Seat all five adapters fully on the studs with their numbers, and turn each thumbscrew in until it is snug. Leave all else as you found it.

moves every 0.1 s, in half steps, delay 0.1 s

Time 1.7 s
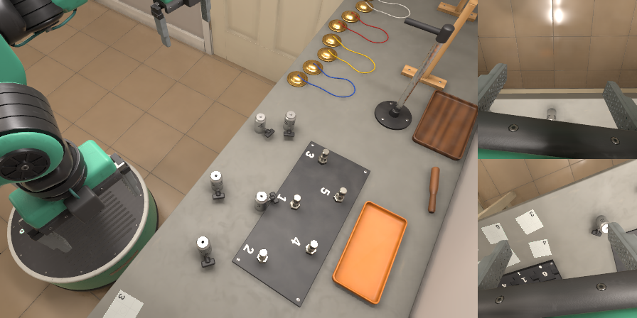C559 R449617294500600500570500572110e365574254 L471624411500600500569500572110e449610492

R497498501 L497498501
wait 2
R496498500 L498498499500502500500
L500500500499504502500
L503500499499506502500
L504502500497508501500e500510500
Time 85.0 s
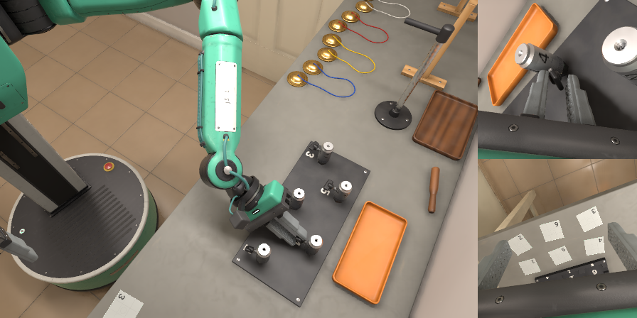C559 R417616269500600500570500572110e332577233 L531664301573552455435574480030e487593410

L479494515439456537500
L476494516426448546500
L478492517423444548500
L478492517420444549500
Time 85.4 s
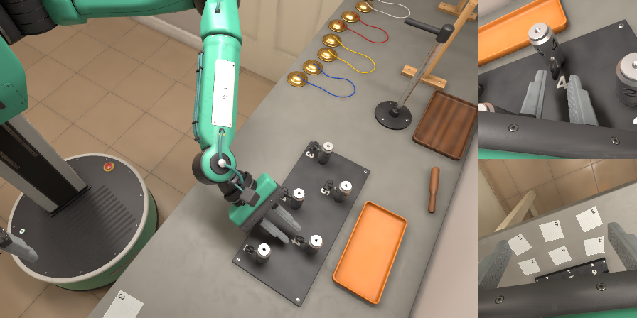C559 R417616269500600500570500572110e332577233 L526663304572552455435530430024e487604418

L477494518420444549500
L476494520421442550500e495546527
L476492520421442550500e494538525
L476492523420444549500e492538528
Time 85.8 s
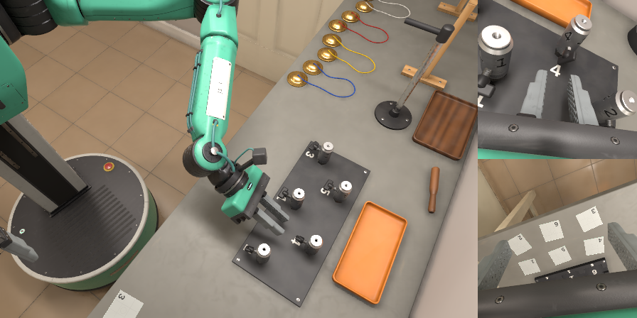C559 R417616269500600500570500572110e332576233 L522662308572552454474460412024e486614425

L476494523420444549500
L480494525421444550500
L481492526421444550500
L483492527421442550500
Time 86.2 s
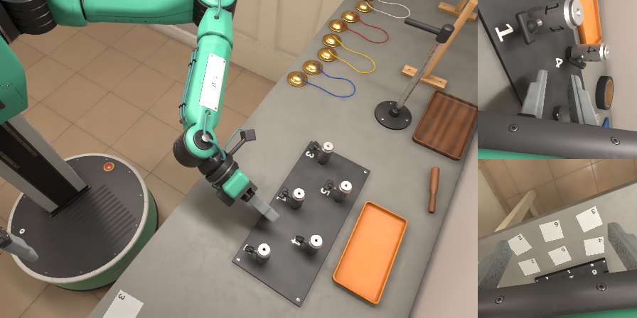C559 R417616269500600500570500572110e332576233 L517661314572552453530417454024e483623433

L485494528421442550500e489528526
L489496529421444550500
L494496529420444552500
L497496527422444553500
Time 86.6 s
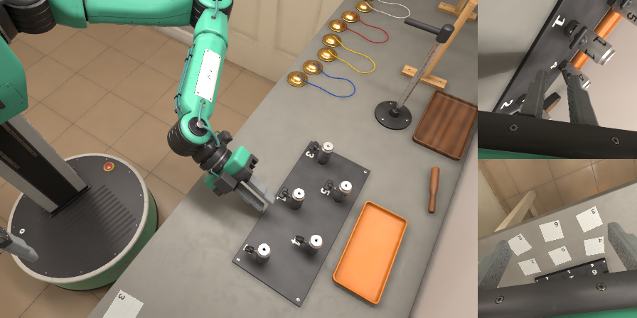C559 R417616269500600500570500572110e332577233 L515661320572552453567430526024e480630440

L503496525423444551500
L506498525421444550500e484524521
L506498520420444552500
L508498517422444553500
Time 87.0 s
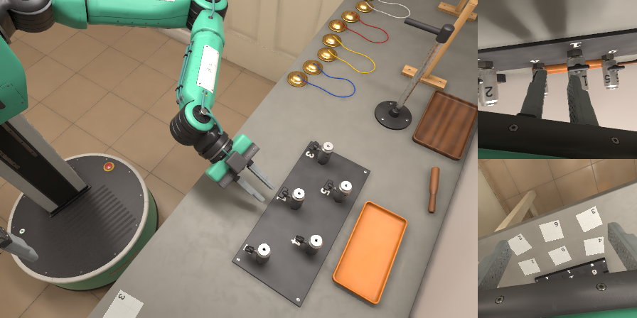C559 R417616269500600500570500572110e332577233 L516660326571552453559492580024e476635446

L510500514423442551500
L512502510423442551500e483538504
L512502507420444552500e482540503
L508500505424444549500e480548494
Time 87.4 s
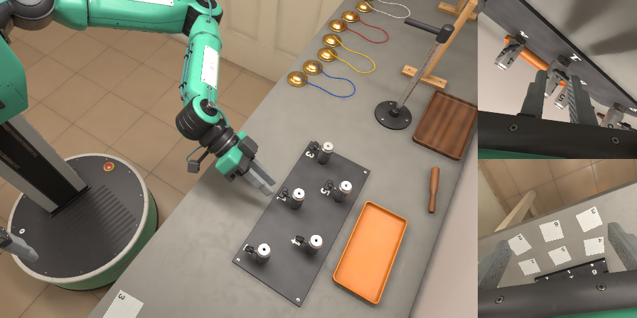C559 R417616269500600500570500572110e332577233 L519661329571552452511559580024e472644447

L506502501436452542500e481548488
L506500499451464533500
L501500498472480518500
hold
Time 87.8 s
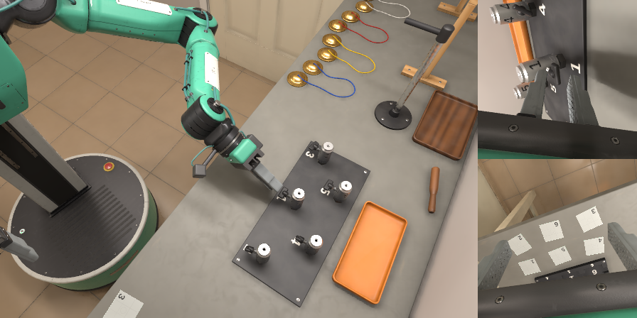C559 R417616269500600500570500572110e332577233 L521662329571552452468584544024e469652446

L497496501
hold
hold
hold
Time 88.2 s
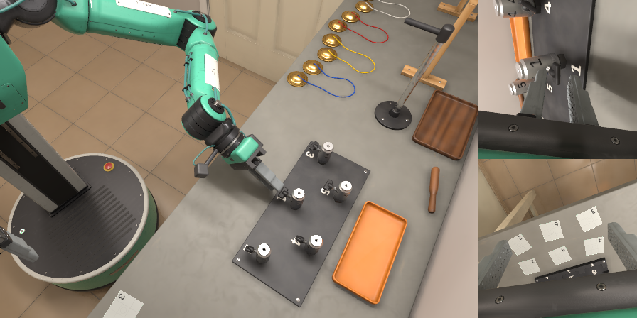C559 R417616269500600500570500572110e332577233 L521662329571552452467584543024e469652446

L505502496
L511506490500500500493
L512508489
L511508490504502498500
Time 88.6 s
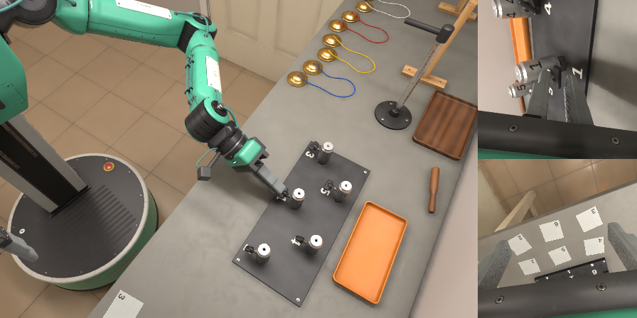C559 R417616269500600500570500572110e332577233 L523663327571552452467584543017e469653444

L506504494517512487500
L501500498534526476500
L498498499554540463500e520458506
L498496499570552452500
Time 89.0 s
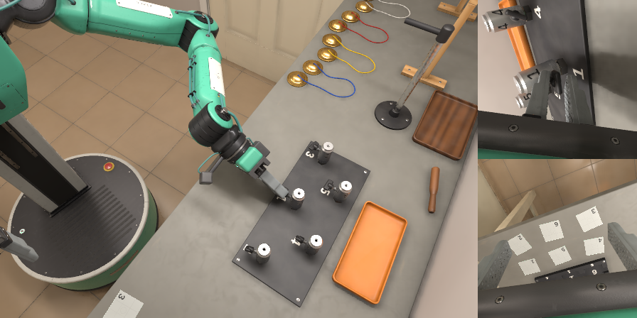C559 R417616270500600500570500572110e332577233 L524664326571552452492573567017e471648444

L500496500578558447500
L500496500578558447500
L497498501578558447500e519452500
L497498501580558448500
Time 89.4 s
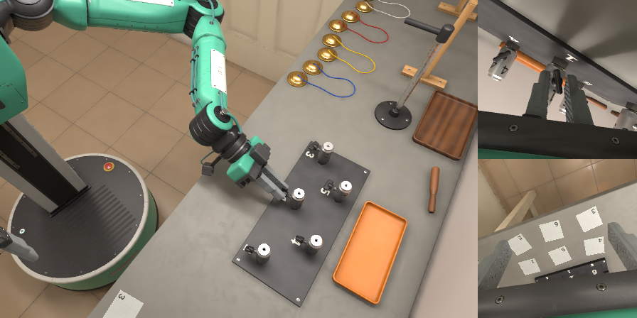C559 R417616269500600500570500572110e332577233 L525664326571551452547516587017e476637446

L499498502580558448500
L497498501578558447500
L497496501578558447500
L497498501578558447500e511466493
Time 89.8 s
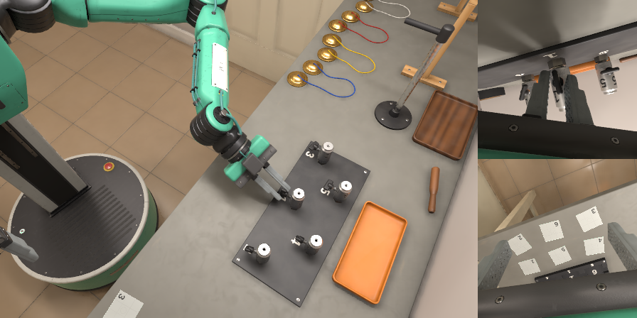C559 R417616269500600500570500572110e332577233 L525664326571552452571447547017e478629446

L497498501578558447500
L497498501578556447497
L498498499578558447496
L498500499581558447510e510468488
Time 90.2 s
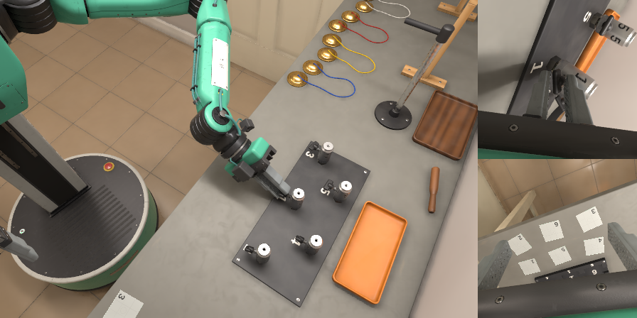C559 R417616270500600500570500572110e332577233 L525664326571551452545414475014e480622445

L498502499581558447500
L498502499578558447500
L497496501578558447490
L496494500578556447500
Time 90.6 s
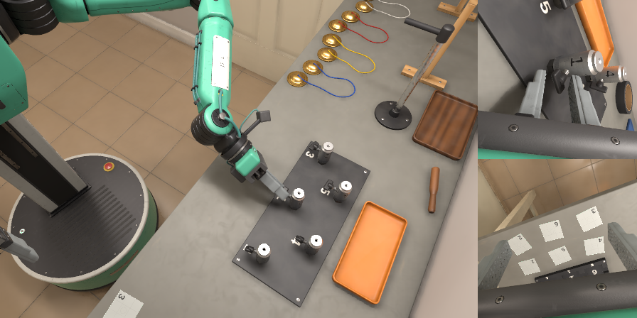C559 R417616269500600500570500572110e332577233 L525664326571552452488442420027e482616444

L496496500578558447500e507466488
L498500499578558447500
L498498499578558447500
L497498501580558448500
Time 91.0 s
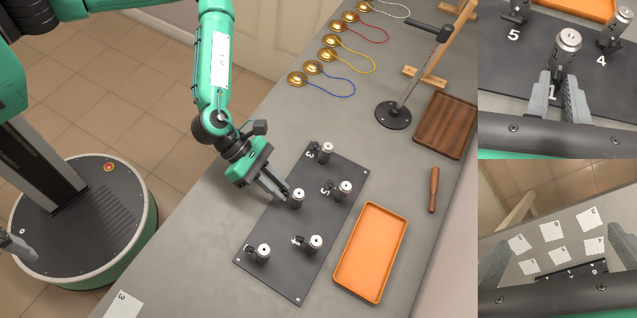C559 R417616269500600500570500572110e332577233 L525664326571552452440509421017e483609442

L497496501578558447500
Re503504499 L497496501578558447500e506464483
L497498501578558447500
L498498499577556449500
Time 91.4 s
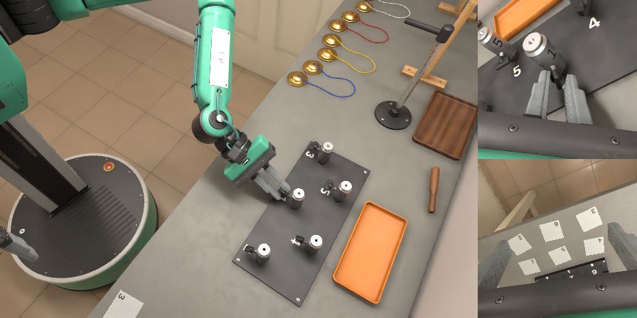C559 R417616269500600500570500572110e332577233 L525664326571552452433570476017e484601440

L498500499565548456500
L498500499549536467500
L498500499528520482500
hold
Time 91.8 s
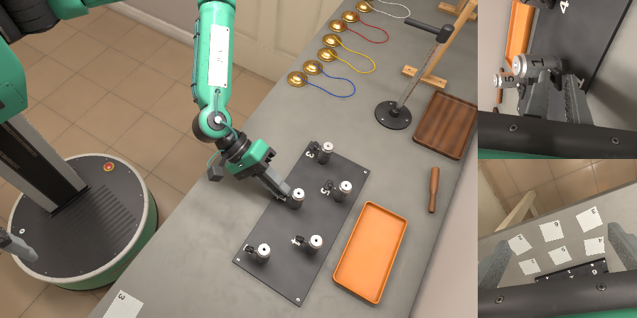C559 R417616269500600500570500572110e333577233 L525664326571551452453586522017e484596437

hold
hold
L491496504480484513507
L486492508459468528500
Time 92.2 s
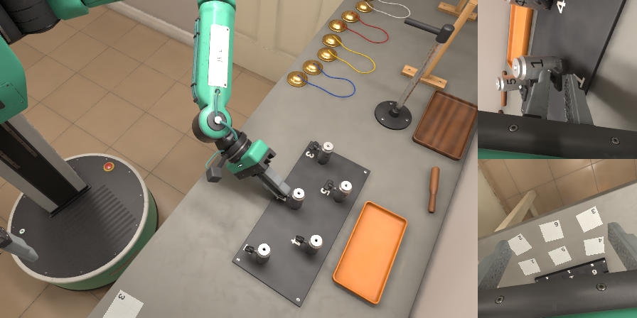C559 R417616269500600500570500572110e332577233 L524664327571551452449585515023e484597438

L485488509441456541500e496522521
Re502500501 L486488508427448549500e496526518
L491492504423444551500e498530515
Re502500501 L496496502423444551500e497532508
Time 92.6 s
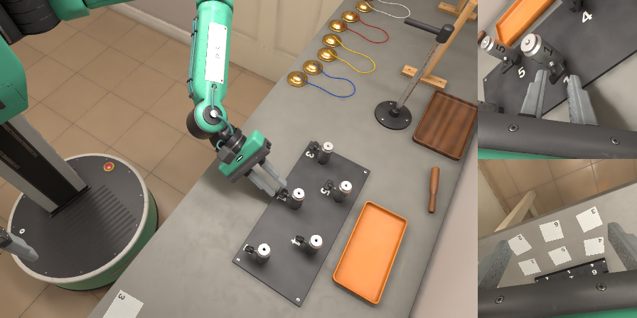C559 R417616270500600500570500572110e332577233 L522662328571552452429554454024e483603443

L498498499423442551500
L498498499423442551500
L497496501423444551500
L497496501423444551500
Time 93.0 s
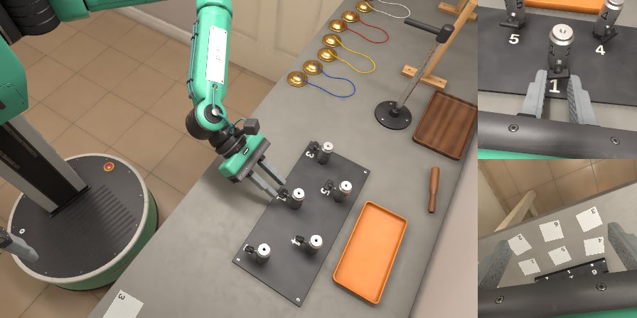C559 R417616269500600500570500572110e332576233 L522662328571552452452486414024e482610445

L497498501423442551500
L497498501423442551500e497526501
L497498501423444551500
L498496499423444551500
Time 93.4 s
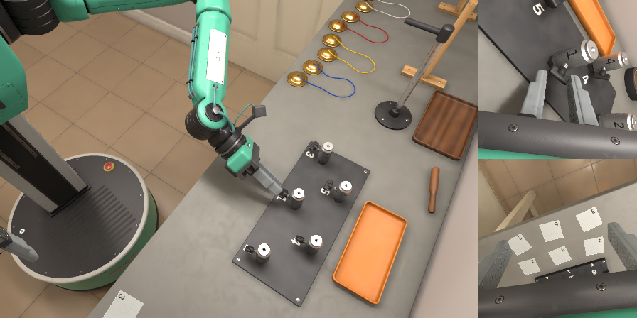C559 R417616269500600500570500572110e332576233 L522662328571552452506428431024e481616446

L498496499423442551500
L497498501423442551500e497522498
L497498501423444551500
L497496501423444551500
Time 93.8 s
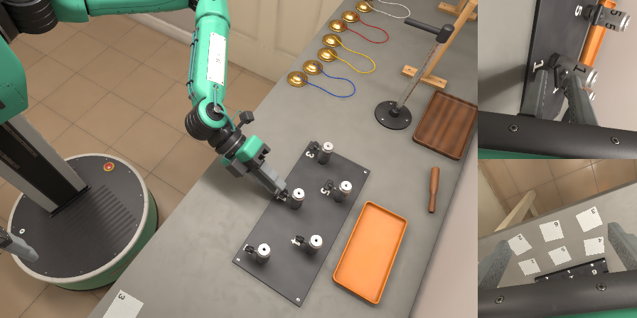C559 R417616269500600500570500572110e332576233 L522662328571552452556418494024e479621447

L497498501423444551500
L497498498423444551500
L497498498423442551500e496526495
L498496499423442551500
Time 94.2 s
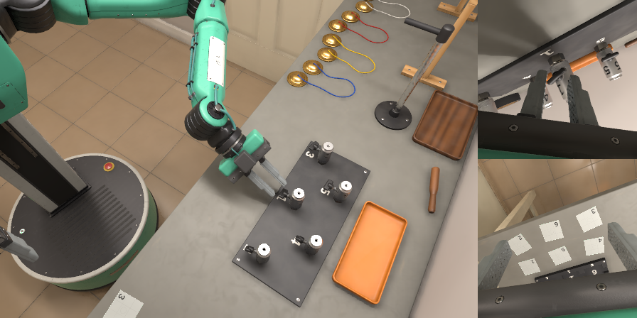C559 R417616269500600500570500572110e332576233 L522662328571552452569462562024e478627448

L497496501423444551500
L497498501422444553500
L497496501423444551500
L497498498423444551500e490536494
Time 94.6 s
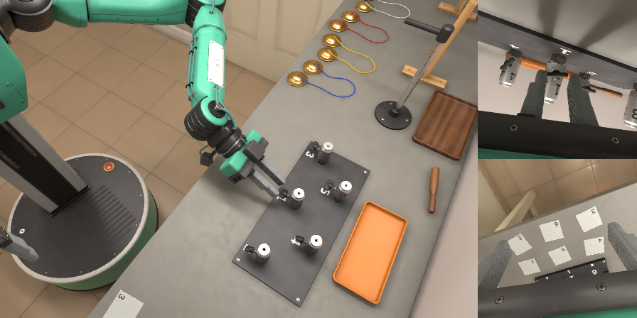C559 R417616269500600500570500572110e332576233 L522662328571552452536532588024e475635448

L497498498423444551500
L497496501423442551500
L497498501423442551500
L497498501424446549500e480550487
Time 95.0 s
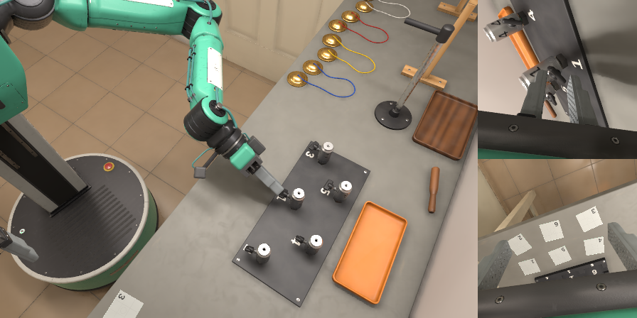C559 R417616269500600500570500572110e332576233 L522662328571552452478580555024e472645446

L497498501436454542500
L498496499452464531500
L498496499473480516500e485536483
hold
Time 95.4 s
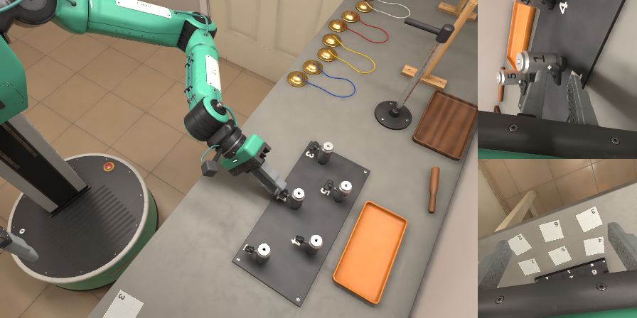C559 R417616269500600500570500572110e332576233 L522662328571552452448584514024e468654444

L497498501500498500500
hold
L497498501500500500500
L498498499
L501500494
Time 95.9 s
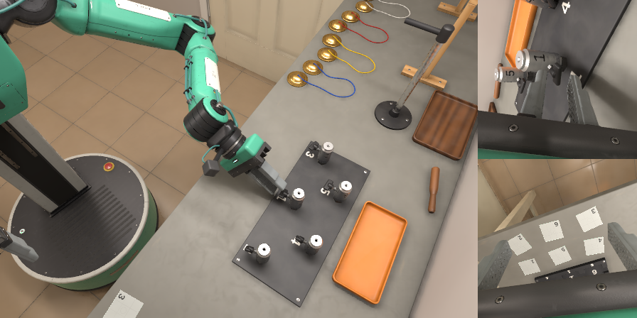C559 R417616269500600500570500572110e332576233 L522662328571552452447584513024e468654444

L505504492500500500493
L508506491
L507504493502502497500
L503502495517514487500
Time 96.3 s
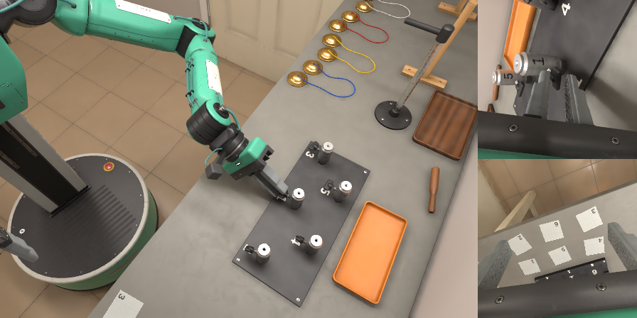C559 R417616269500600500570500572110e332576233 L524664326571552453447584513017e468655442

L499500497534526476500
L498498499554540463500e524454508
L499498502573552451497
L499498502578558447491
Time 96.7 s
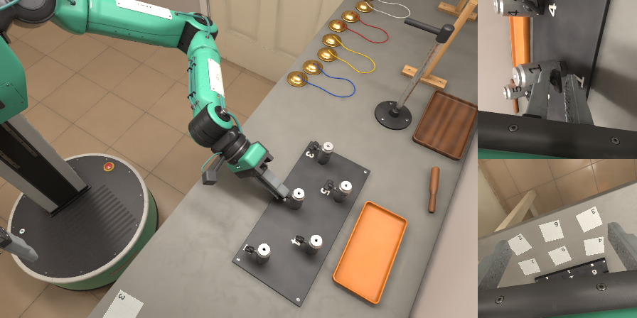C559 R417616269500600500570500572110e332576233 L524664326571552452474582551017e472646444

L498500499580558448500
L500502500580558448505e522452499
L501500498580558448500
L503498499580558448500
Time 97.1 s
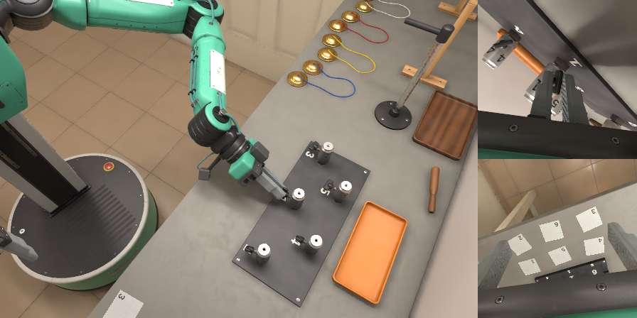C559 R417616270500600500570500572110e332576233 L524664326571552452533535588017e476636445

L499496502580560448500
L496496502579560446500e511464497
L496498502579558446500
L497498501578558447500
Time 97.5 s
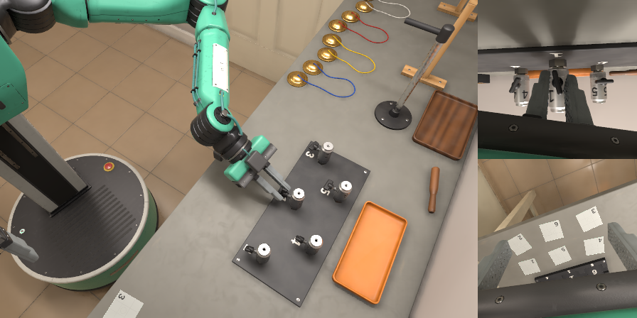C559 R417616270500600500570500572110e332576233 L525664326571551452569463563017e479628446

L498498499580558448500e511468490
L498498499581558447500
L498498499579558446500
L498500499578558447500
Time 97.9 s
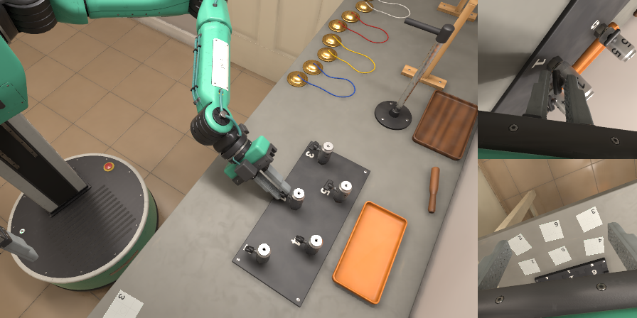C559 R417616270500600500570500572110e332576233 L525664326571552452556417494017e480621445

L498500499580558448500e509468489
L497500501581558447500
L496502500581558447500
L496502500580558448500
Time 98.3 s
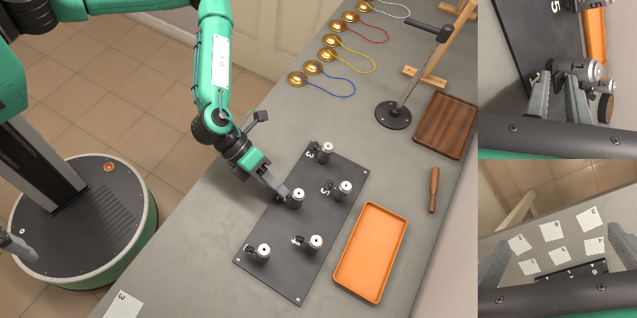C559 R417616269500600500570500572110e332576233 L525664326571551452504429430017e482615444

L497500501580558448500e507470485
L498498499578558447500
L498496499578558447500
L498498499579558446500e507466485
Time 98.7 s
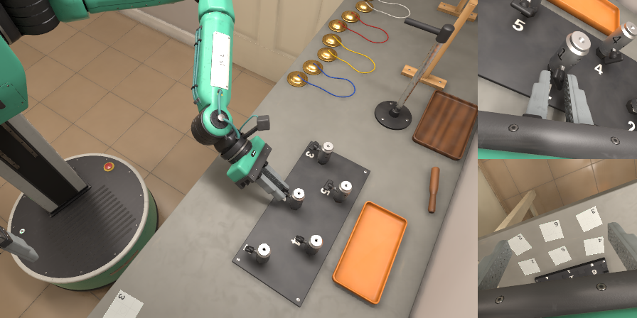C559 R417616270500600500570500572110e332576233 L525665326571552452450490414017e483608442

L498498499581558447500
L498496499580558448500
L498496499576556451500
L497498498557544462500
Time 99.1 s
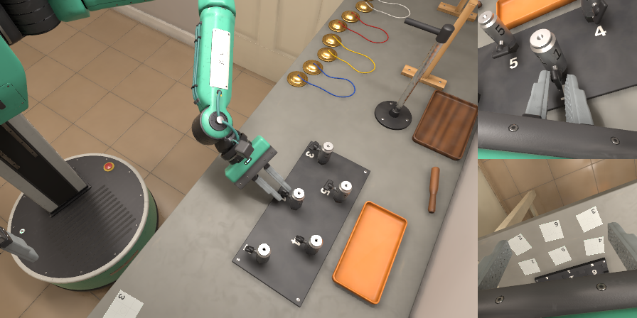C559 R417616270500600500570500572110e332576233 L525664326571552453430558458017e484600439

L497498498536528476500e502478485
L497500498516514489500
L497500498504504498500
hold
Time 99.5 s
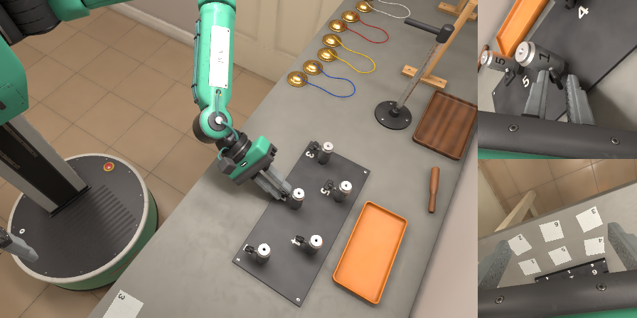C559 R417616269500600500570500572110e332577233 L525664326571552452436575486020e484597438

hold
L492494502480486513504
L484490507459470528500
L481484512441456541500
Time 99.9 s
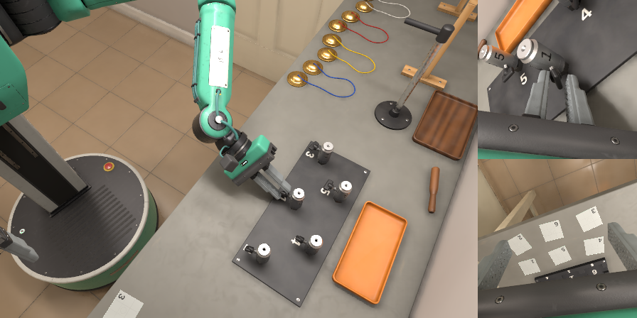C559 R417617269500600500570500572110e332577233 L524664327571552452431565468017e483600440

L482482517427446549500
L487484520423444551500e492524528
L493486522422444553500
L500486523422442553500
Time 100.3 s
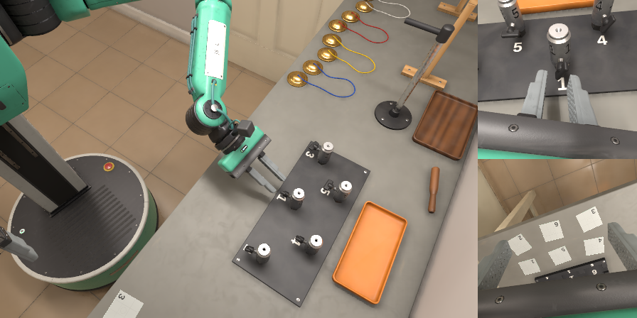C559 R417616270500600500570500572110e332577233 L522660332570552452446494416024e481605447

L505488527422442553500
L513488525423444551500
L518492521423444551500e491510518
L523496517422444553500
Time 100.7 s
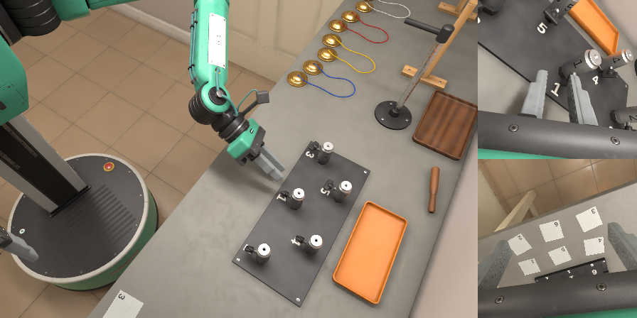C559 R417616270500600500570500572110e332576233 L525659336570552451492438422024e478609454

L528496513422442553500
L526500507424442554500
L526500504424444554500
L527500503422444553500
